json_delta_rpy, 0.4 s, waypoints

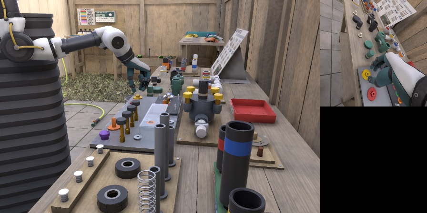R 429 -229 56, 0 -1 -100, 95 31 0, 21, tips 15 29 125, 24 65 125, 6 65 125, -10 40 66, -21 39 59. Base. Camera 127 -1180 326, 36 87 -33, 92 -39 0

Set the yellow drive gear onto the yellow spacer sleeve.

{"arm": {"position": {"x": -2.1, "y": 2.5, "z": -7.6}, "rotation": {"roll": 0.3, "pitch": 0.2, "yaw": 1.4}, "thumb": {"thumb_x": 0.0, "thumb_y": -0.3, "thumb_z": -0.4}, "index": {"index_x": -0.1, "index_y": -0.5, "index_z": 0.0}, "middle": {"middle_x": 0.0, "middle_y": 0.4, "middle_z": 0.4}, "ring": {"ring_x": -0.1, "ring_y": 0.0, "ring_z": -0.1}, "little": {"little_x": 0.3, "little_y": 0.0, "little_z": 0.0}}, "base": {"forward": 0.0, "left": -0.1, "turn_left": 0.0}}
